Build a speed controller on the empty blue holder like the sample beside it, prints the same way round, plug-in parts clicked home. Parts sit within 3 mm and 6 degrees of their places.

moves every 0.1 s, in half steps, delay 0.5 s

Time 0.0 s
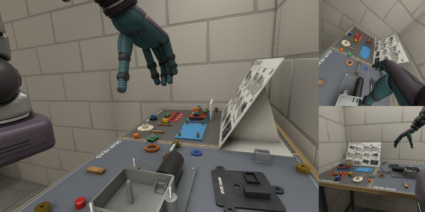C513 R491509336500600500558500582096t515488623i521606624m504606625r487607622l472604602e409416344

hold
Rm500498500
Ri498500500m500481499r500489501l500498501
Ri496500500m500456485r500458494l502476507
Ri495500500m502445462r502437467l506446496
Rm502459456r503450448l507439468
Ri498500500m502483469l505462455
Rl501489465
Rm500499494l500500486
Rt500501500i500499500m500500496r500500495l500501494
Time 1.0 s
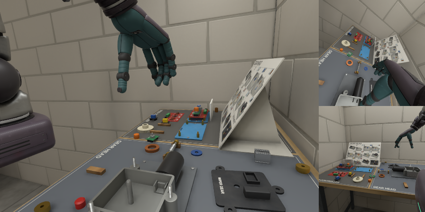C513 R491509336500600500558500582086t515488623i518605624m504572617r487576620l473589608e409416344

R503490519500502500500t500512501i500489501
R506474552500506500500t500514501i500488501
R510468590500510500500t500515501i500485501
R514474622500516500500t500513500i500486500
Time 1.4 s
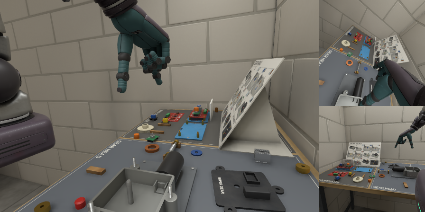C513 R491509336500600500558500582072t515488623i515605624m506544578r490540571l478538564e409416344

R519486642500518500500t500513500i500487500
R520494651500522500500t500513500i500488500
R520498653501522498500t500511500i500488500
R519498655501524498500t500509500i500495500
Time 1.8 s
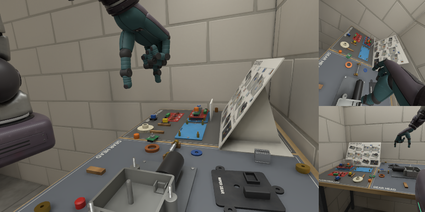C513 R492508339500600500559500581057t515498624i516595625m506544575r490540567l478539560e407416346

R519498655501524498500t500503500i500495500
R520498653501528498500t500502500i499497500
R518500644502532499500t500499500i500499500
R517498633502534499500t501513497i501487497m500500498r500501498l500500498
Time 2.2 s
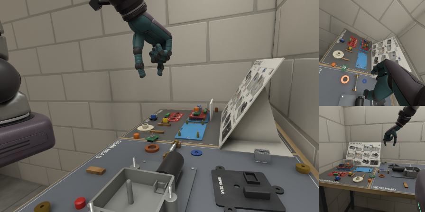C513 R496505366499600500568501573030t515516624i516577625m506544575r490540566l478539560e401415350

R517498625502536499500t500501500i500499500m500500499r500501500l500500499
R517498617502540499500t501512497i501488497m500500499r500500499l501500499
R514498612502544499500t499496501i499505501m500500501r500500501l501500501
R514502612501548498500
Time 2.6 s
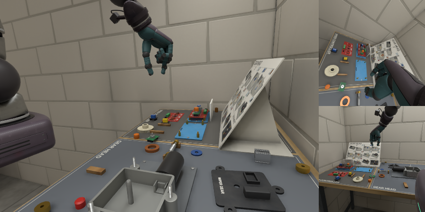C513 R499505390499600499577501563022t515521624i515571625m506544575r490540566l478539560e402415350

R516516623501554498500
R519534632501558498500e581540606
R517562631501558498500
R516586621501552498500
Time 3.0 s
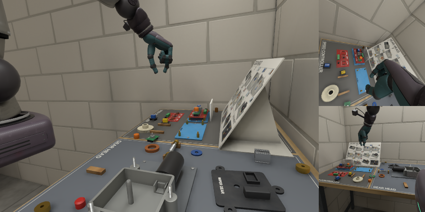C513 R502505416499600500590501543009t516530623i516562624m506544573r490540565l479539559e412416354

R513608603501544498500
R510620590501538498500
R509626579501534498500
R510628575502532499500
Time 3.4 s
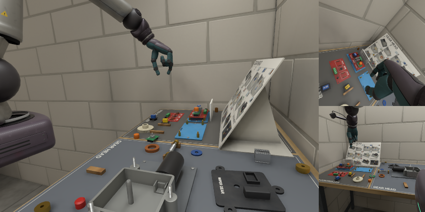C513 R505509438499600500599501512017t515524624i515569625m506544574r490540566l479539560e423420367

R508622569502528501500
R506612560502524501500e529606581
R507592543500518500500e523590560
R505570528501512498500e517570542
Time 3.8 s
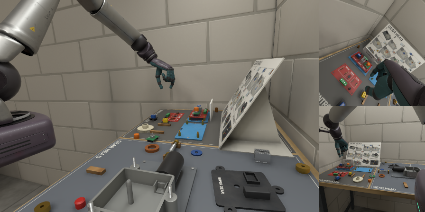C513 R508528457500600499599500484018t515524624i515569625m506544574r490540566l479539560e435434390

R503540513
hold
hold
hold
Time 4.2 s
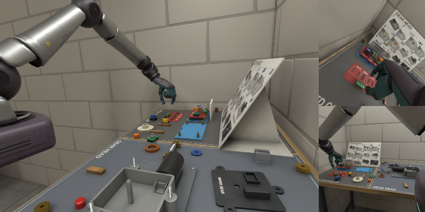C513 R509549470500600500595500468018t515524624i515569625m506544574r490540566l479539560e441452408

hold
hold
hold
R499496496
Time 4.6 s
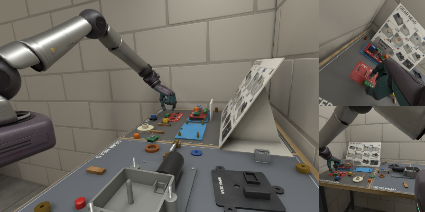C513 R510557472500600500593500464018t515524624i515569625m506544574r490540566l479539560e443461414

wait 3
R499518498501502502500t500503500i500499500
R497538497t500505500i500496500
R497544497t500505500
R497532497t500504500i500496500
R499516498t500504500i500496500
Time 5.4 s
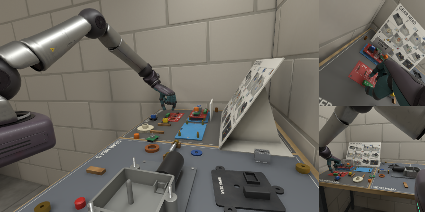C513 R510556472500600500593500464018t515524624i515569625m506544574r490540566l479539560e443460413

Ri500496500
Rt500504500i500496500
Rt500504500i500496500
Rt500504500i500495500
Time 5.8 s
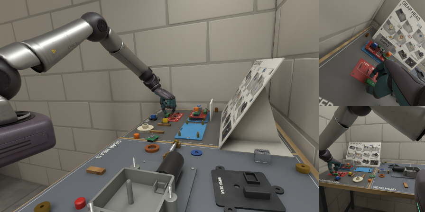C513 R509562472499600500593501464011t515529624i515566625m506544574r490540566l479539560e444463415

Rt500499500i500495500
Rt500503499i500497499
R499498498t501510497i502491497m500500498r500500498l500501498
R499488498t502517494i503487494m500500497r500500497l500500497
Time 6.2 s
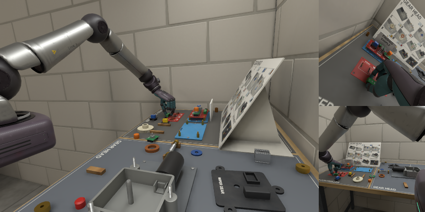C513 R509564472499600500593501464005t515533624i516561625m506544574r490540566l479539560e444464415

R499474498t502518494i503485494m500500497
R501456498m500500497r500500497l501500497
R501448498i502484494m500500497r500500497
R501458498m500500497r500500497l501501498
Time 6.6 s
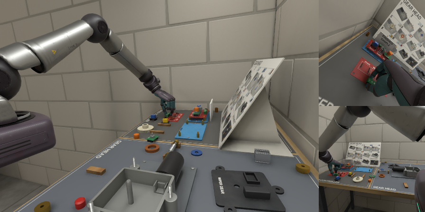C513 R509564472499600500593501464004t515533624i516559626m506544574r490540566l479539560e444464415

Rm500500497r500500497l500500498
hold
Rm500500497r500500497l500500498
hold
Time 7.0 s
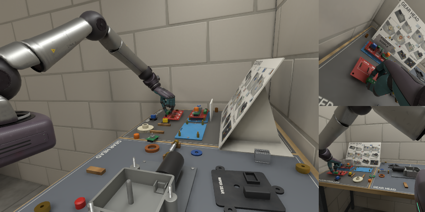C513 R509559472499600500593501464001t515535624i517559625m506544570r490540562l479539556e443462414

R500492494m500500497r499501498l500501498
R506466479
R515432461
R528398443500498500500t503516495m500501499r500501499l500501499
R540382432500494500500e503430430
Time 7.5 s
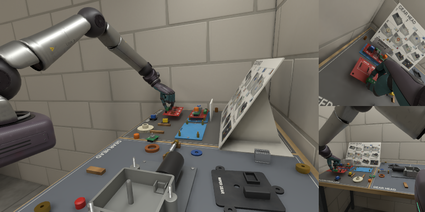C513 R509555472499600500593501464001t515535624i517559625m506544566r491540559l479540553e442459413

R561382432500482500500e513436423
R584396436500468500500r500502499e526452420
R613426453500448500500
R635458469502432501500
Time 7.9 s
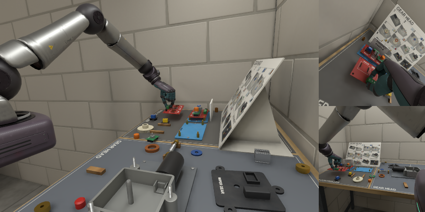C513 R510550469499600500593501464001t515535624i517559625m506544564r490541557l479541551e442455410

R644482482502420501500
R638494482504416499500
R607498474504414499500
R569498461505414497500
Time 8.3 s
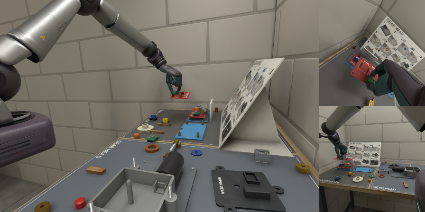C513 R520530458499600500596501473001t516536624i517559625m506545563r490542556l478541551e444444397

R519498445505412497500e564532375
R480498436507412498500
R453498431506412500500
R443498430506412500500
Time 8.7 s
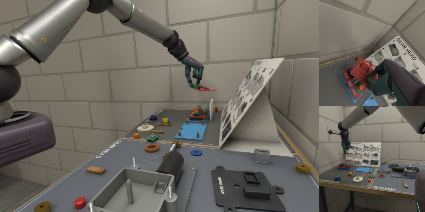C513 R544525454498600500598502518001t516536624i517559625m506545563r490543556l478541551e458449385

R439498429506412500500
R437496428506412500500
R437498428504412499500
R441502430504412501500e520562435
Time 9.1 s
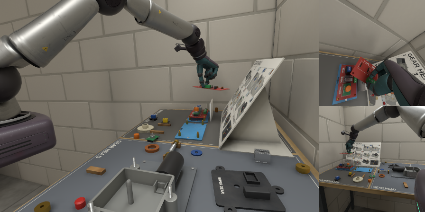C513 R551525445498600501576501565001t516536624i517559625m506545563r490543556l478541551e470455365

R450514434504412501500
R463528440504412501500
R480546447504410499500
R493560452504410499500
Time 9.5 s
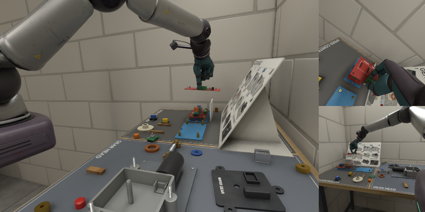C513 R542525433498600502532498595001t516536624i517559625m506545563r490543556l478541551e475460343

R504572455504412501500
R507576458502412501500
R509578461502416499500
R507578467502424499500t504516495
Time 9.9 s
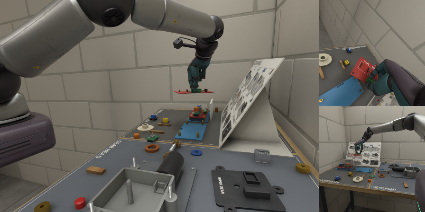C513 R534527420498600504479496598001t516536624i517559625m506545563r490543556l478541551e478471334

R503576474502444501500
R498572485500464500500
R496548493498482499500
R495524496498492499500
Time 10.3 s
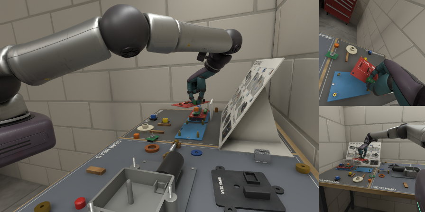C513 R535538412497600505432494573001t516536624i517559625m506545563r490543556l478541551e484485344

hold
hold
R496498501
R496498501500498500500t501516494
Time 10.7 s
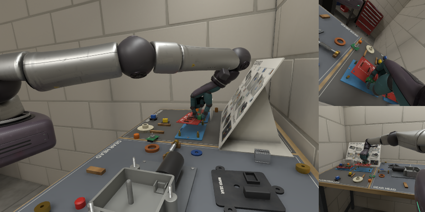C513 R537552407496600507410494543001t517536624i517559625m506545563r490543556l478541551e485496359

R495498503500492500500
R493500504502486499500
R492500506503484497500
R493500504503486497500
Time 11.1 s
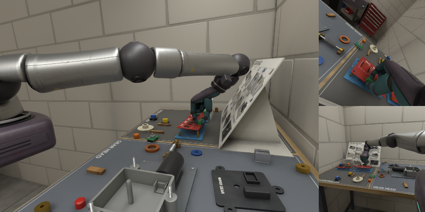C513 R537555406496600506409494540001t518536624i517559625m506545563r490543556l478541551e485498361

R493498502501490498500
hold
hold
hold
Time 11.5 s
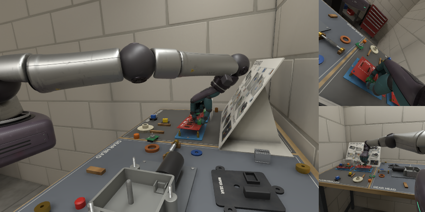C513 R536555407496600506407494536001t517536624i517559625m506545563r490543556l478541551e485499363

hold
hold
R496498501
R494498500
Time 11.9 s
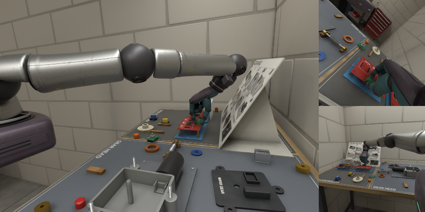C513 R536555408497600506405495530001t517536624i517559625m506545563r490543556l478541551e485499364

hold
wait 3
R498500499502502501500
R499504498502504501500
R501506496504504501500
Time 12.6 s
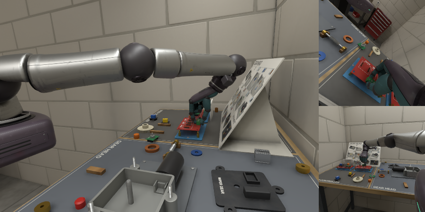C513 R535555408497600506405495530001t517536624i517559625m506545563r490543556l478541551e485498364

hold
R499504498
R496506499500500500500
R496510499
R496512501
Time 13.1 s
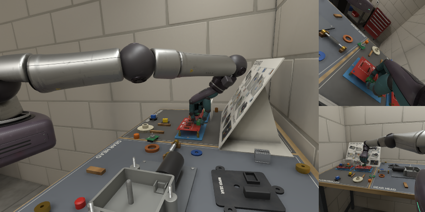C513 R536556408496600507405494531001t517536624i517559625m506545563r490543556l478541551e485499363

R496512501
R496512501
R496498499
hold
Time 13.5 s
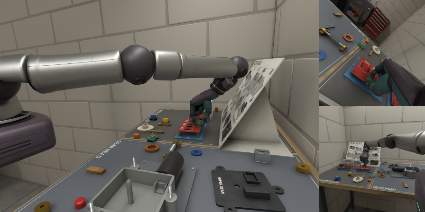C513 R536557407496600508405494532001t517536624i517559625m506545563r490543556l478541551e485500363

hold
Rt501515495
hold
R496498501
Rt500513496i501486495
